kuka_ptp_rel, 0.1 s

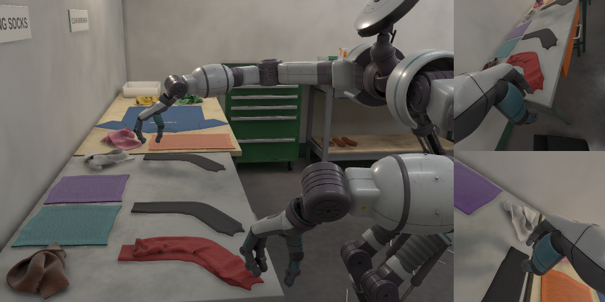R joints 113 55 -88 73 70 -51 30, 924 -472 886, -1 0 -100, 100 -9 -1, 40, tips 21 28 153, 30 88 155, 6 88 154. L joints 29 79 1 98 104 -63 -45, 615 557 873, -2 1 -100, -68 73 2, 50, tips 21 -23 153, 30 -93 155, 6 -93 154. Torso joints 392. Base. Camera 817 1332 1394, -12 -95 -30, -99 12 1

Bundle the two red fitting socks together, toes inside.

R: PTP_REL {A1 0.00, A2 0.03, A3 0.00, A4 0.05, A5 -0.01, A6 0.00, A7 0.02}
R: GRIP(40.4)
L: PTP_REL {A1 2.14, A2 -0.60, A3 -1.68, A4 0.19, A5 -0.89, A6 -0.55, A7 0.27}
L: GRIP(49.9)
